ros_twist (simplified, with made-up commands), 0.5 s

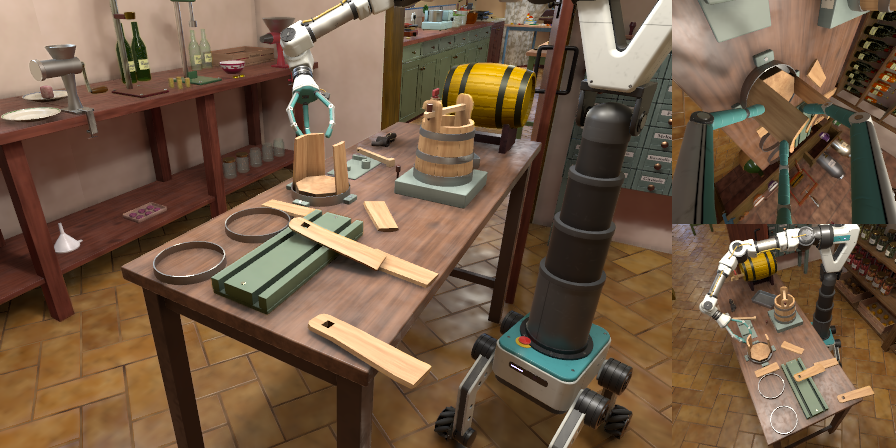R 378 -627 134, 38 66 -65, 32 57 76, 68, tips 0 -40 199, 35 20 200, -35 20 200. Base. Camera 1208 361 517, -61 -66 -45, -73 68 0

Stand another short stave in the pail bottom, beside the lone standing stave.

twist: {linear: {x: -0.001, y: 0.015, z: 0.104}, angular: {x: -0.14, y: 0.09, z: -0.02}}
gripper: {position: 0.073}
thumb: {thumb_x: 0.000, thumb_y: -0.006, thumb_z: 0.001}
index: {index_x: 0.005, index_y: 0.003, index_z: 0.001}
middle: {middle_x: -0.005, middle_y: 0.003, middle_z: 0.001}
cmd_vel: {linear: {x: 0.000, y: 0.000}, angular: {z: 0.000}}
